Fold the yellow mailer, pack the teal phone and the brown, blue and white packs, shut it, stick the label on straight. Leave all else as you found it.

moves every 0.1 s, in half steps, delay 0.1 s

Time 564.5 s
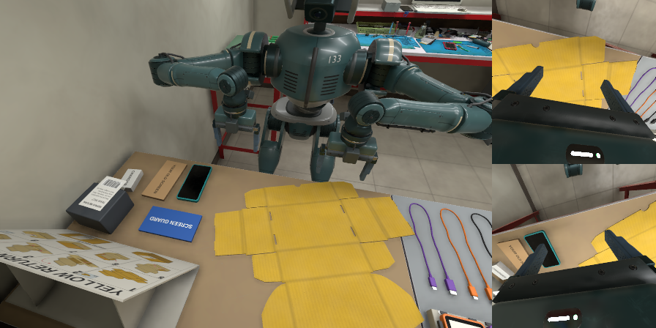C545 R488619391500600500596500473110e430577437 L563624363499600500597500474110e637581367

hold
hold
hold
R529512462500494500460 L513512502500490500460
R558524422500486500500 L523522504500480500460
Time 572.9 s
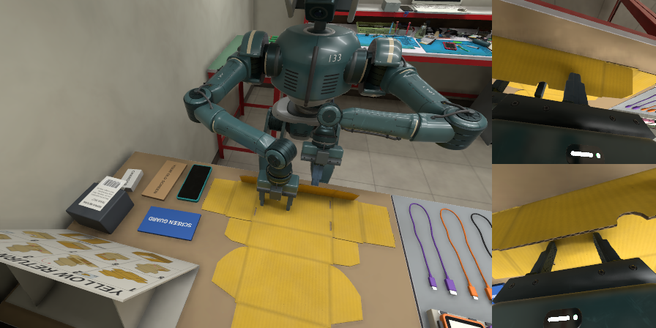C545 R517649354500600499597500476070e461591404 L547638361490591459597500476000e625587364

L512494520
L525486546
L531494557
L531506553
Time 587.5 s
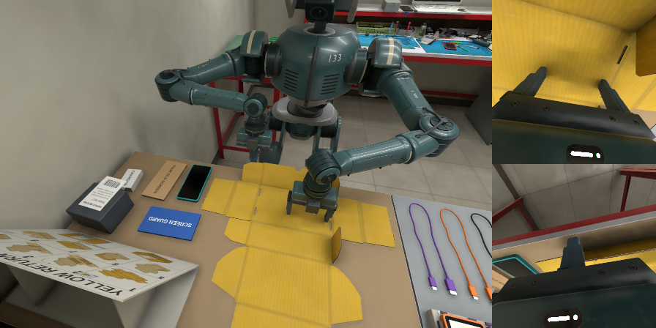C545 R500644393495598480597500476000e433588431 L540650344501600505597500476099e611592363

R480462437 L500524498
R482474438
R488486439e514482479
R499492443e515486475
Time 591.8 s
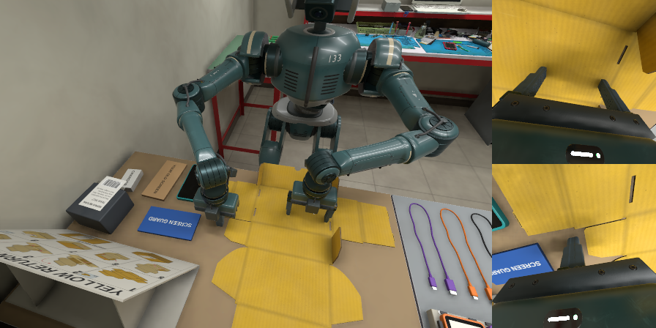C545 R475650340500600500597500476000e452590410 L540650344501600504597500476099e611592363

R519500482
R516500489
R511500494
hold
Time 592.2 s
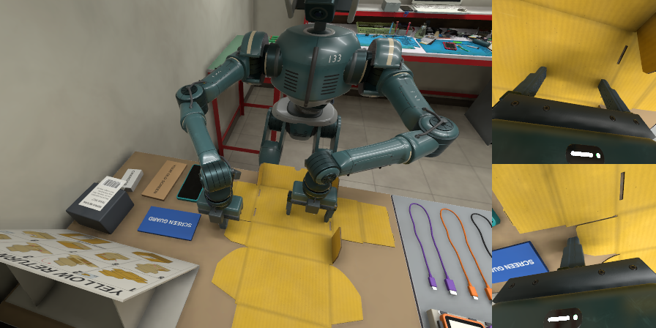C545 R478649337500600500597500476000e455590408 L540650344501600504597500476099e611592363

hold
hold
hold
R507496497
R507492497
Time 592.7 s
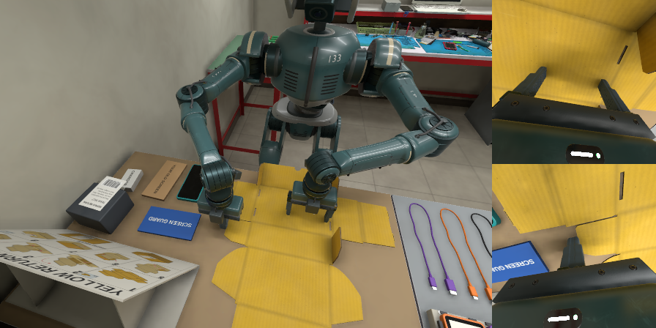C545 R478649337499600500597501476000e455590408 L540650344501600504597500476099e611592363

R507486495
R509482494
R511476494
R515474495
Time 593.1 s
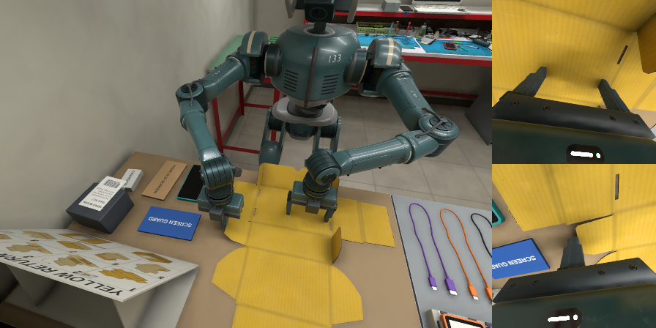C545 R479646337499600500597501476000e455588408 L540650344501600504597500476099e611592363

R517474493
R519476492
R521478492
R519482492
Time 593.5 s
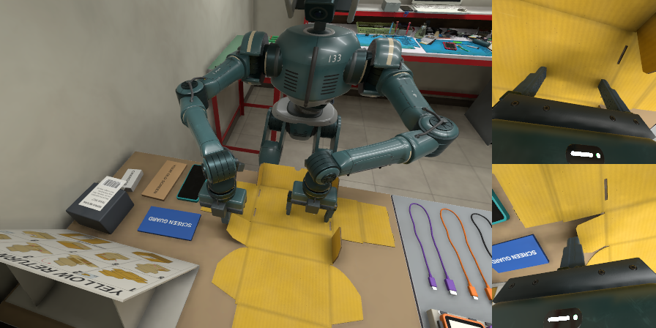C545 R481640337499600500597501476000e456586407 L540650344501600504597500476099e611592363

R501494496
R480512502
R471544506
R474566505
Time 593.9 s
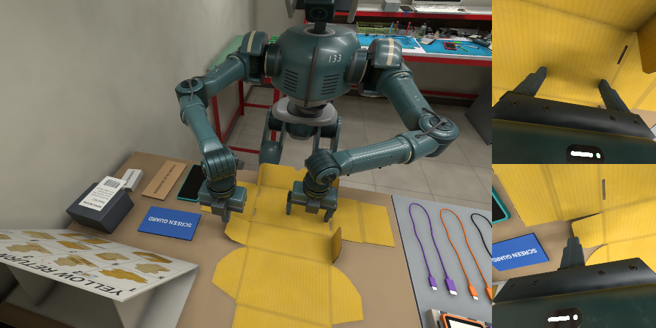C545 R480640337500600500597500476000e456585407 L540650344501600504597500476099e611592363

R496546499
R515506493
R531470490
R539456488
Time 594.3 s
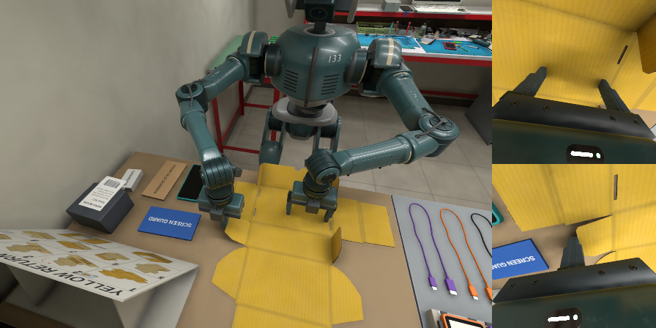C545 R479646337499600500597501476000e455588408 L540650344501600504597500476099e611592363

R552456484
R564464482
R573480480498500492500
R575494479498500488500
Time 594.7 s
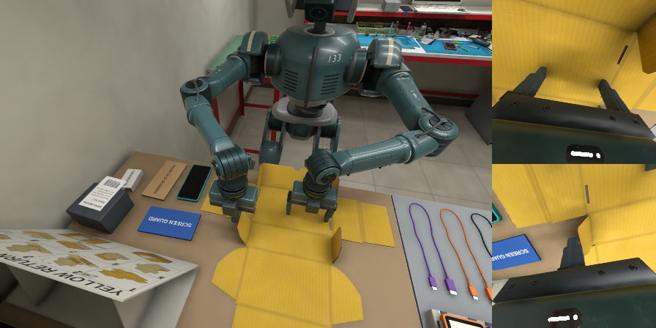C545 R490636335500600500597500476000e460584404 L540650344501600504597500476099e611592363

R570510480497500484500
R566522481497500484500
R552534484496500489500
R542542488
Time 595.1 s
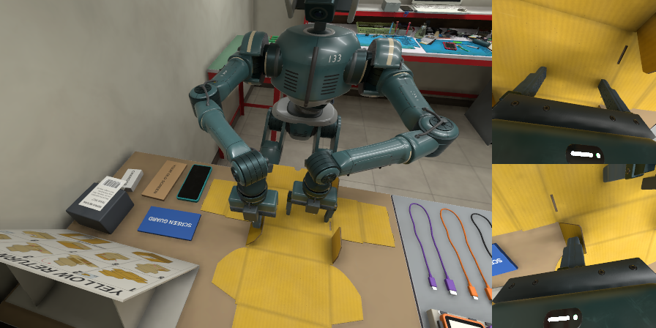C545 R504638331510599498597490476000e466586401 L540650344501600504597500476099e611592363

R527546491499500496500
R517542495
R506528497
R500508498
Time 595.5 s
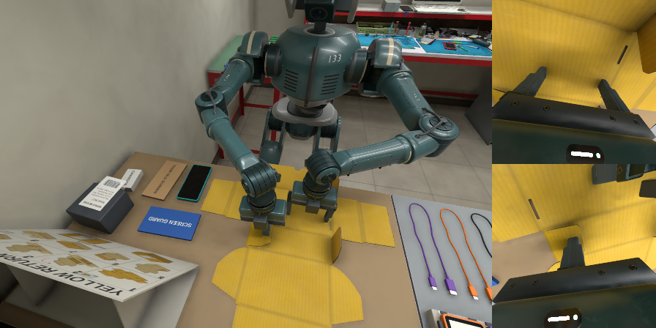C545 R509647330512599497596488476000e470590399 L540650344501600504597500476099e611592363

R492482500
R480462502
R464454505501500504500
R451456508504500509500
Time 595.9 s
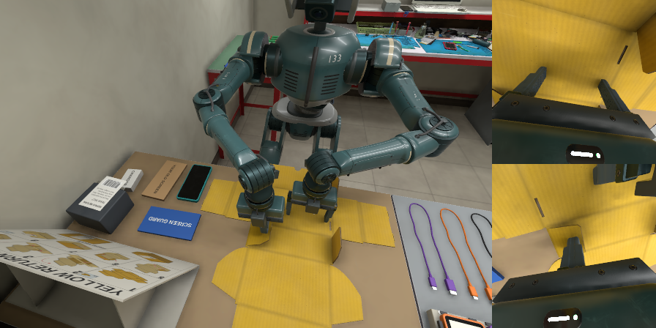C545 R506642330512599497596488477000e469589400 L540650344501600504597500476099e611592363

R439468512505500515500
R429480514506500519500
R426492516
R429496514501500506500
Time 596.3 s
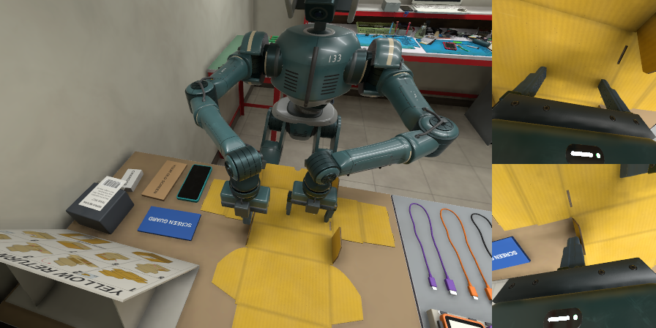C545 R494635333501600500597499476000e464584402 L540650344501600504597500476099e611592363

R453502509
hold
R500504498502500500500
hold
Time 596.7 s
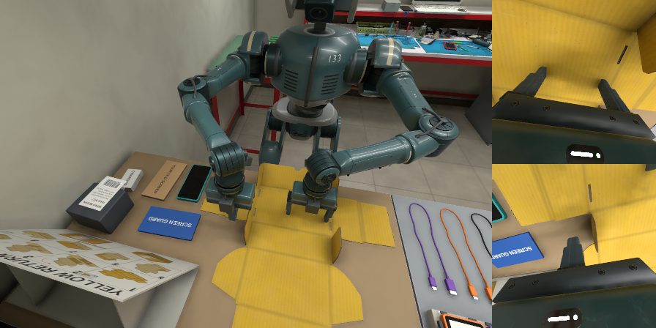C545 R486635335500600499597500477000e458583405 L540650344501600504597500476099e611592363

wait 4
R499504496
hold
hold
R500504498
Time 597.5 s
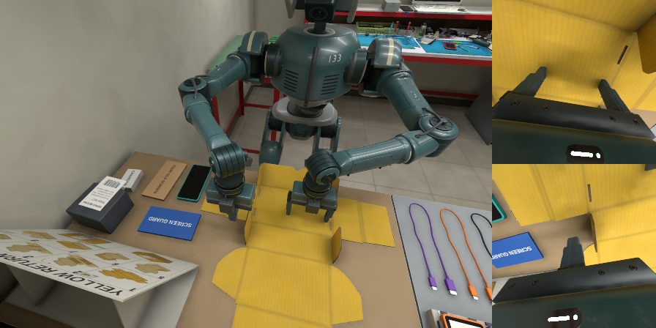C545 R486635335500600500597500476000e459583405 L540650344501600504597500476099e611592363

hold
R498498498502514502540 L502524500498502498500
R494484499505540503540 L502524500490502500500
R492474500505558503540 L502524500482502501500
R491472498505564503540 L502526500480500502500
